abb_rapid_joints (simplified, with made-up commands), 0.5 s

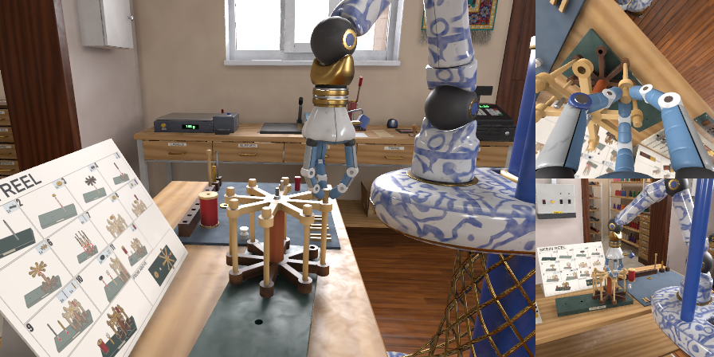R joints -43 16 -2 115 1 47 -62, 363 263 199, 1 2 -100, -20 98 1, 11, tips 0 -13 146, 13 8 146, -10 6 146. Torso joints 584. Base. Camera 419 904 405, 7 -96 -28, -100 -7 0
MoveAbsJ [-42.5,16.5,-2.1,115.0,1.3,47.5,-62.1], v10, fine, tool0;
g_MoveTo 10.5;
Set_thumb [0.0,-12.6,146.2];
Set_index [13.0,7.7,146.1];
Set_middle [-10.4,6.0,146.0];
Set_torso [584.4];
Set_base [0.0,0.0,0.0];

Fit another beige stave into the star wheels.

MoveAbsJ [-42.5,17.3,-2.0,115.5,1.3,46.2,-62.1], v20, fine, tool0;
g_MoveTo 0.0;
Set_thumb [0.0,-8.0,143.7];
Set_index [5.5,3.6,142.1];
Set_middle [-3.3,3.1,142.0];
Set_base [0.1,0.0,0.0];
